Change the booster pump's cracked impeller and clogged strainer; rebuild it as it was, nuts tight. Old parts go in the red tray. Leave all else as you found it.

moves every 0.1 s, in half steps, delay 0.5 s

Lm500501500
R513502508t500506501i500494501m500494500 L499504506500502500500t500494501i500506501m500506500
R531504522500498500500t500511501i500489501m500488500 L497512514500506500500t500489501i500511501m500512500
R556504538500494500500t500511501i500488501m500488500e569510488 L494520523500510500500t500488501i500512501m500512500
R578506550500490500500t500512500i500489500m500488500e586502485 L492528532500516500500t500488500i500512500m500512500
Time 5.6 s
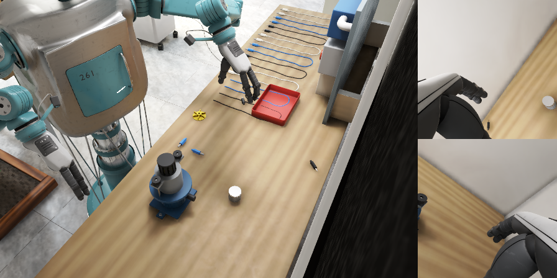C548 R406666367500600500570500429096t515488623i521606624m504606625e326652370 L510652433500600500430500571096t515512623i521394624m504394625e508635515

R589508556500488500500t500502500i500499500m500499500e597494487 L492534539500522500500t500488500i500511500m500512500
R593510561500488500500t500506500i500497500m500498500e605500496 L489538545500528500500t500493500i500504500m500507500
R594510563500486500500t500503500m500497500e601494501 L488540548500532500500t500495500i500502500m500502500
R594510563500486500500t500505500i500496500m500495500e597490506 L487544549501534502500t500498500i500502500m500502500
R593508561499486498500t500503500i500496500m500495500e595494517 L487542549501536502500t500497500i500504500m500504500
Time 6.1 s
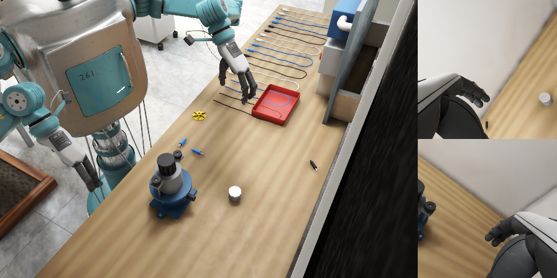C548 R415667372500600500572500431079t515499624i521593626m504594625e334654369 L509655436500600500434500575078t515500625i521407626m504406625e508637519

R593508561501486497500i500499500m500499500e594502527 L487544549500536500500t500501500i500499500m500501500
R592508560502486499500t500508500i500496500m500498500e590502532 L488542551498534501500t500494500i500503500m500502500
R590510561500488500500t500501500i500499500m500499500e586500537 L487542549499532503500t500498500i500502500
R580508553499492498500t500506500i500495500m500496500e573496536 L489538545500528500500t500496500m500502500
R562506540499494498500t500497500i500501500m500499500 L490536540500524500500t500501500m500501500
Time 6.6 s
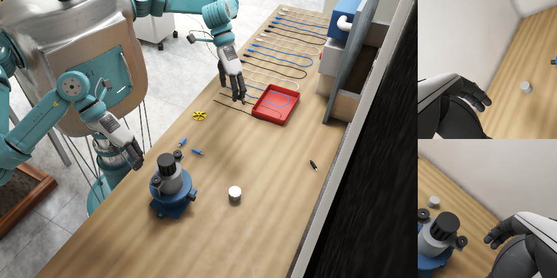C548 R439669388499600500580501440066t515506624i521588626m504588625e360652368 L506666448500600500456500590059t515490624i521416626m504416625e506639537

R538504525i500501500 L490530533500518500500
L493522526501512502500
L497514517501508502500
R499500498
L500502500500500500500
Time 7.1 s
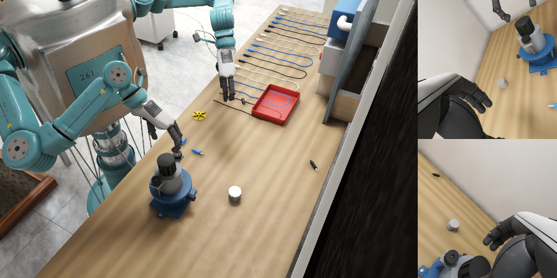C548 R462672403499600500586500448057t515512625i521583626m504584625e384651376 L503676461501600500484500599053t515486624i521418626m504419625e500636555

L500500500
hold
R500498500
L500498500
Re503506498 Le502506499
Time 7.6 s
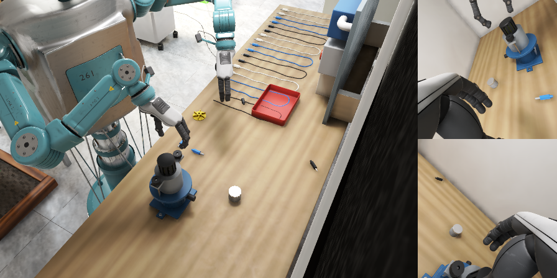C548 R465672406500600499586500449061t515509625i521585626m504585625e388651379 L502680465500600500492500600054t515487624i521418626m504419625e497633561

Re507512496 Le502512499
R500498500e511514495 Le504518499
Re514516493 Le504520499
Re517518493 L500498500e506524498
Re519520492 Le505528497
Re519520492 Le505528497
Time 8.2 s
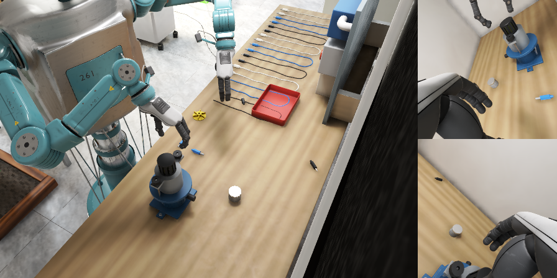C548 R465672405500600500586500449061t515509625i521585626m504585625e388651379 L502680466500600500492500600054t515487624i521418626m504419625e497634561

Re522520493 Le507528496
Re522520493 Le507530496
Re522522493 Le508534495
Re523520495 Le507534493
R501500502e523520495 Le509534492
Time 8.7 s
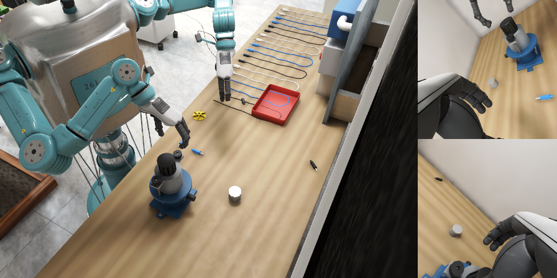C548 R465672405500600500586500449061t515509625i521585626m504585625e392656377 L502680465500600500492500600054t515487624i521418626m504419625e498639561

Re518516495 L500500500e507528493
R500502500e514514496 Le507524493
Re509510496 L500500500e506518494
L500504500e504512495
L500502500
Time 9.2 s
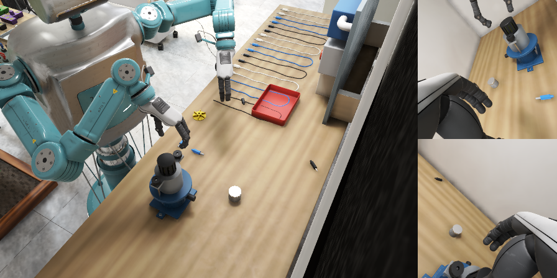C548 R465672405500600500586500449061t515509625i521585626m504585625e398661376 L502680465500600500492500600054t515487624i521418626m504419625e500648560

hold
hold
hold
hold
hold
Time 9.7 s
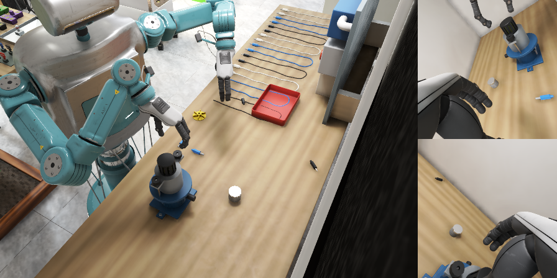C548 R465672406500600500586500449061t515509625i521585626m504585625e402664375 L502680465500600500492500600054t515487624i521418626m504419625e501653558

R492512484e477498479
R483522466502498499500e453496461
R478528455e442492455 L499500498
R479532457e439488458
R485540469e449492469
R492544484t500502500i500498500m500497500e466506484
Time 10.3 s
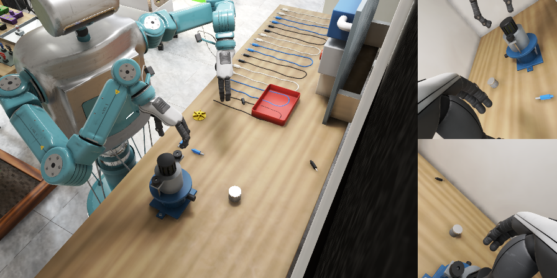C548 R465672406500600500586500449061t515509625i521585626m504585625e402664375 L502680466500600500492500600054t515487624i521418626m504419625e501653558

R497540495t500505500i500496500m500495500
R499528498m500495500
R500516500t500504500i500496500m500495500
R502506499500498500500t500504500i500495500m500495500
Rt500504500i500495500m500495500
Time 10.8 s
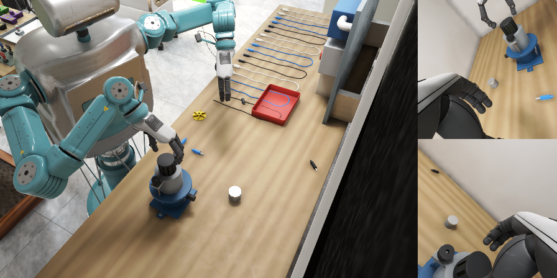C548 R460679396500600500587500450061t515509625i521585626m504585625e389662365 L502680465500600500492500600054t515487624i521418626m504419625e501654558

R500500500500502500500t500504500i500495500m500495500
R500500500500502500500t500499500i500494500m500499500
R500500500500498500500t500508499i500494499m500497499
R498500501500498500500t502527494i499483496m500490497
R498500501500502500500t504544485i499472491m500484495
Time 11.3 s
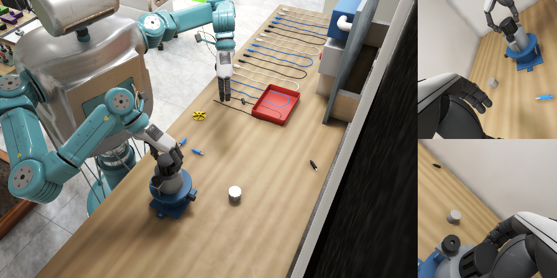C548 R460686395500600500587500450049t515514625i521579626m504578625e386665364 L502680465500600500492500600054t515487624i521418626m504419625e501653558

Rt505548481i499468489m500482494
Rt505548480i499466488m501480494
Rt504545482i499468489m501481494
Rt504546481
Rt505548479i500466487m501480493
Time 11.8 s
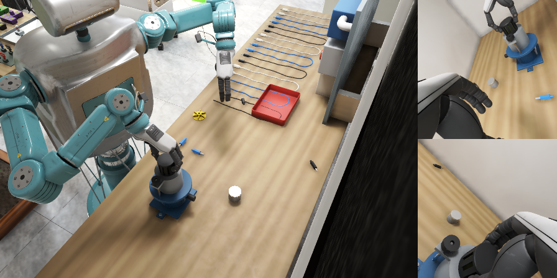C548 R460686395500600500587500451043t516517624i521575626m504575625e386665364 L502680465500600500492500600054t515487624i521418626m504419625e501653558

R499494498
R500484500
R500474500i490472489 L492500488
R500472500t506546481i488477491e502472496 L478498467500496500500
R500468500t508539486i489480493m501481494e500458493 L464498438500492500500
R501452497t508535489i493481494m502483495e500446493 L450498413500486500500
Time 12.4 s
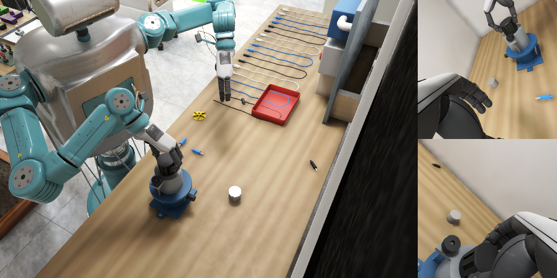C548 R460686395500600500586500450041t516518624i524574626m504575625e386665364 L502680465500600500492500600054t515487624i521418626m504419625e501653558

R496444493t508539486i495477492m503481494e496440493 L439496399500484500500
R488448489m503482494e485448491 L435494394500482500500
R471472471500498500500t505535489i496479494m503483495 L437494396500480500500
R450504449 L435496397499478498500
R433538431500496500500 L434496395499478498500
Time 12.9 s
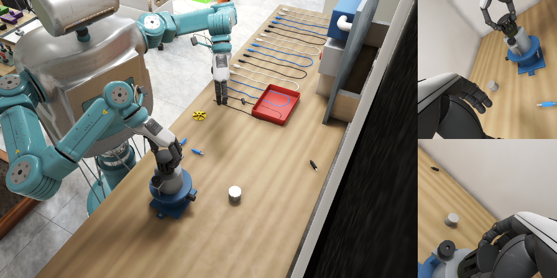C548 R460680396500600500586500450039t513519624i525570625m502576626e387660364 L498680459500600500489500599054t515488624i521418626m504419625e506658549

R427558426502496499500 L433496393500478500500
R431574428500496500500 L435496394498480501500e461472370
R440590437500496500500t503537487i497476492m503482494 L437496396497480499500e457454387
R445602445501494502500t502535489i497478493m503483495 L442498404499484498500e449458400
R450606449 L447500415500488500500e448470417
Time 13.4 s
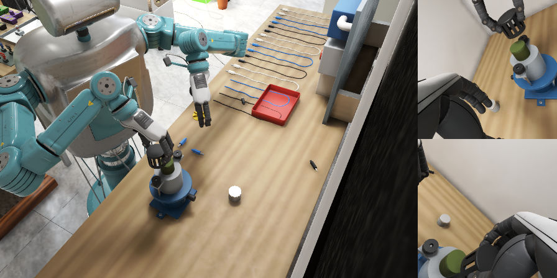C548 R454671390500600500587500450040t517519624i523572625m502575626e379651360 L482679432500600500472500596054t515488624i521418626m504419625e513664508

R452606452500496500500 L458502436498492501500e461474444
R456610455500496500500t503537487i497476492m504482494 L475504459498494501500e478476469
R462604460500496500500t503535489i497478493m504483494 L489504479e488484486
R471592471t503537487i497476492m503482494 L495502492
R482570483t504542484i496473490m503480493
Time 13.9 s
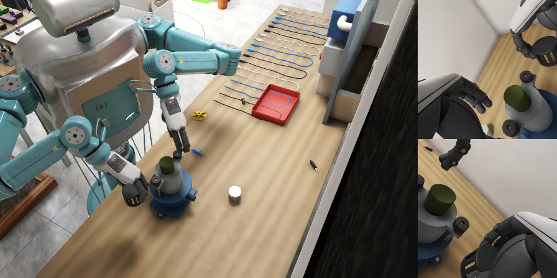C548 R437692372500600501589500454040t517519624i523572625m502575626e350664357 L466678405500600501455500589054t515488624i521418626m504419625e503656475

R493546493t503535488i496477493m503483494
R499524498497498499500t501519496i498488497m502491497
R500510500t501500500i501500500m500499500
R500506500500498500500t501500500i501501500m500501500
Rt501500500i500502500m500502500
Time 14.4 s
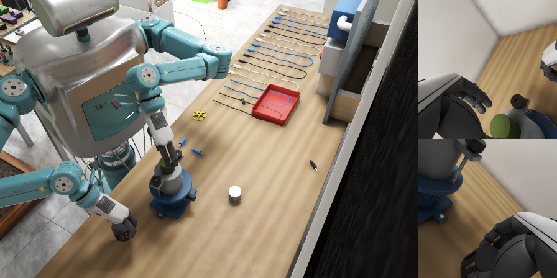C548 R427719361500600501590500457040t516519624i524571625m503575626e332671361 L459679395500600501451499587054t515488624i521418626m504419625e496651467

Rt500499500i500502500m500502500
Rt500499500i500503500m500503500
Rt499493500i499508500m501508500
Rt499491500i499511500m501510500
Rt499494500i498509500m501505500
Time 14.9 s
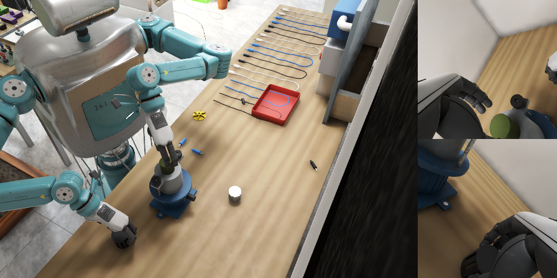C548 R426725360501600500591499458043t516516624i524572625m502576626e331673362 L459679395500600500451500587054t515488624i521418626m504419625e496651467

hold
R500494500i499501500m501499500 L500514500
R500484500 L499534498497500499500m500501500
R500474500t500501500 L499544498t500495500i500505500m500505500
R500468500 L502536499
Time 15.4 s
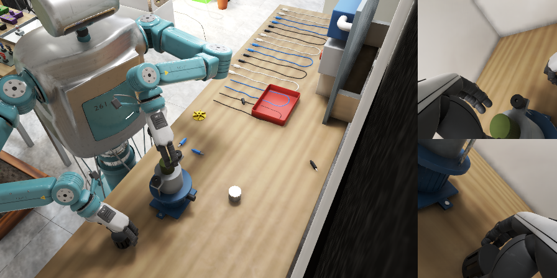C548 R426726360500600500591500458054t516512624i523579625m503583626e331673362 L459679395500600500451500587054t515488624i521418626m504419625e496651467

R500460500 L500524500500498500500i500505500m500505500
R500454500 Lt500496500i500506500m500505500
R501454497500498500500 Lt500496500i500506500m500505500
R501456494500494500500i500499500m500499500 Lt500496500i500506500m500505500
R504462488500492500500t500506500i500493500m500494500 Lt500496500i500506500m500505500
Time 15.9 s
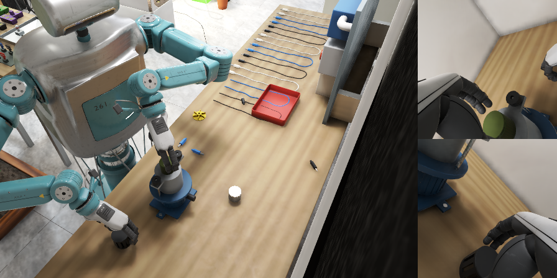C548 R426723360500600500591500458063t515508624i521585625m504586626e331672362 L459684395500600499451501587051t515487625i521419626m504420625e497655467

R504468481500492500500t500512500i500488500m500488500 Lt499500500i500506500m500505500
R504478476500492500500t500511500i500488500m500488500 Lt500496499i500503499m500501499
R505484478500494500500t500510500i500495500m500494500 Lt500491498i500505498m500501499
R505490485t500503500i500496500m500495500 Lt501485497i500508497m500503498
R501496494t500503500i500497500
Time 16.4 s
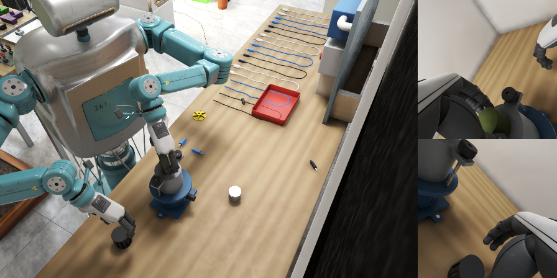C548 R426711360501600500592499460062t515508624i521585625m504586626e331668361 L459688395500600499450501587036t516480625i521429626m504428625e497657468

Rm500498499 Li499509498m500505498
Rt500507499i500495499m500497499 L500500500500498500500m500505499
Rt500502500i500499500m500498500
Ri500501500m499500500 Lm500504499
Rt500498500m500501500 L500496500
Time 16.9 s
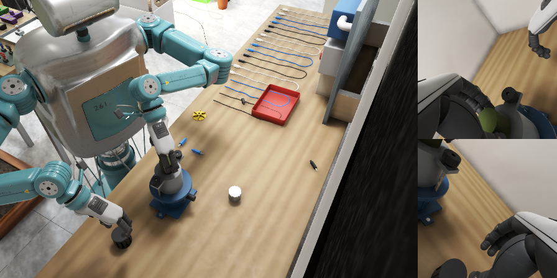C548 R427706355501600500594500465037t515521625i521573625m504573626e332666360 L459687395500600499450501587034t515479624i521431625m504430625e497657468

L500480500
L500462500
L500450500e502454499
R504496502 L503448505e503440505
R518484517500506500500 L519456518500498500500e512454518
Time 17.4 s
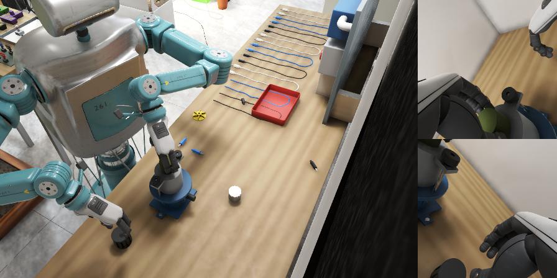C548 R427706355501600500594499465029t515525624i521569625m504569625e331666360 L459688395500600499449501586033t515479624i521431625m504430625e497657467

R534468537500516500500 L536472536500496500500
R552452557501528502500 L559500562500492500500
R565438570501538502500 L576520579500488500500
R571432576500544500500 L584532588501486502500
R569436577500546500500 L584536588501486502500
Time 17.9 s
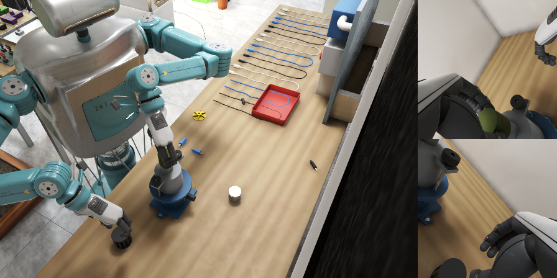C548 R427706355500600500594500465031t515524624i521570625m504570625e332666360 L459678395500600499449501586033t515479624i521431625m504430625e497648467

R562446569500540500500e635464512 L582536589502484499500e537522612
R554458560498530501500e608444515 L584536588502482499500e529518617
R540478543498520501500e569446514 L584536588500482500500e518518619
R525496527500510500500e537462509 L584538588501482502500e508518622
R510502512502504499500e514482503 L581536588500482500500e496520622
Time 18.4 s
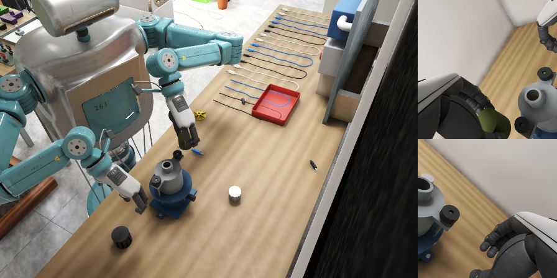C548 R441693369500600501581500442031t515524624i521570625m504570625e355666357 L475678411500600499443501582033t515479624i521431625m504430625e508650485

L581536588502482499500
L584536588502482499500
L585536590500480500500
L584536588500480500500
L584536588502482499500
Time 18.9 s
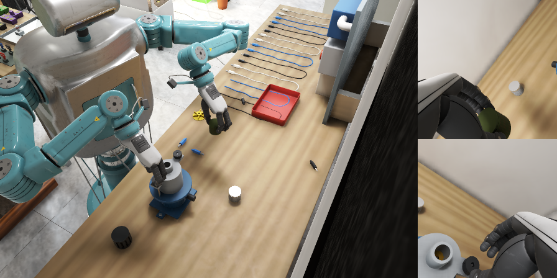C548 R453684383500600500565500424031t515524624i521570625m504570625e379655360 L497688435500600499431501572033t515479624i521431625m504430625e514656516

L584538588502484499500
L584538588500484500500
L584536588500484500500
L581534588500486500500
L574532581500488500500
